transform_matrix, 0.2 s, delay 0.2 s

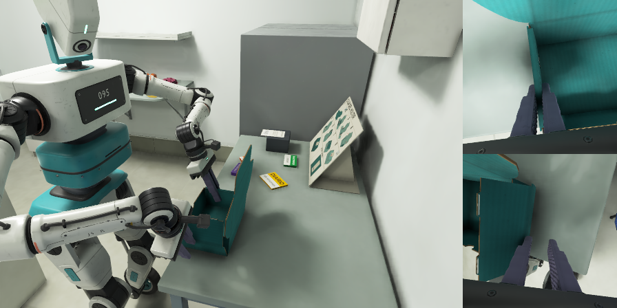R 470 -192 70, 0 45 -89, -1 -89 -45, 28. L 469 82 44, 39 0 -92, -1 -100 0, 9. Base. Camera 727 -694 650, -23 85 -47, 97 26 0
right matrix: 1.000 -0.005 0.000 0.470 -0.005 -0.892 0.453 -0.192 -0.002 -0.453 -0.892 0.070; gripper: 0.028
left matrix: 0.922 -0.008 0.388 0.469 -0.008 -1.000 0.000 0.082 0.388 -0.003 -0.922 0.044; gripper: 0.009
base: 0.000 0.000 0.000

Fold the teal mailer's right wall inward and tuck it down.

right matrix: 1.000 -0.001 0.005 0.471 -0.004 -0.758 0.652 -0.165 0.003 -0.652 -0.758 0.071; gripper: 0.052
left matrix: 0.929 -0.007 0.371 0.468 -0.007 -1.000 -0.002 0.082 0.371 -0.001 -0.929 0.036; gripper: 0.004
